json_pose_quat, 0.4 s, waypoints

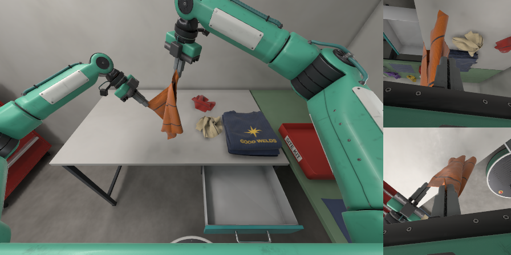R 645 55 1240, 11 26 -96, -56 -78 -28, 2. L 660 207 1098, 2 -59 -81, 100 -5 6, 2. Base. Head 0 45. Camera 138 2 1470, 70 0 -71, 0 -100 0
{"right": {"position": [0.645, 0.055, 1.240], "rotation": [0.141, -0.944, 0.296, -0.016], "gripper": 0.002}, "left": {"position": [0.660, 0.207, 1.098], "rotation": [0.234, 0.695, 0.648, -0.206], "gripper": 0.002}, "base": [0.000, 0.000, 0.000], "head": [0.001, 0.785]}

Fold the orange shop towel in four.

{"right": {"position": [0.640, 0.062, 1.220], "rotation": [0.119, -0.895, 0.428, -0.032], "gripper": 0.000}, "left": {"position": [0.650, 0.243, 1.114], "rotation": [0.187, 0.705, 0.672, -0.128], "gripper": 0.000}, "head": [0.001, 0.786]}
